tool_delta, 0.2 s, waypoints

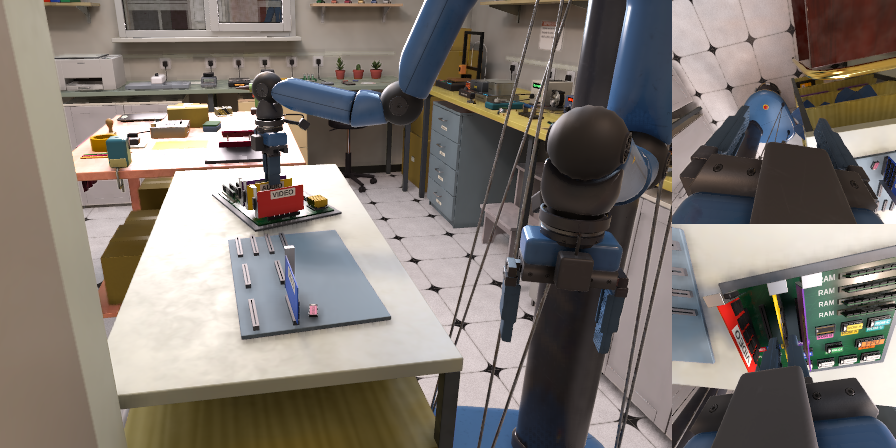R -161 381 1282, 0 100 0, -51 0 86, 14. L 253 343 526, -1 100 -1, -98 -1 21, 94. Base. Camera 477, 0 37 93, 100 0 0

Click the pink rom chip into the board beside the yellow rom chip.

R503491475499501500500 L500500500 B500500500
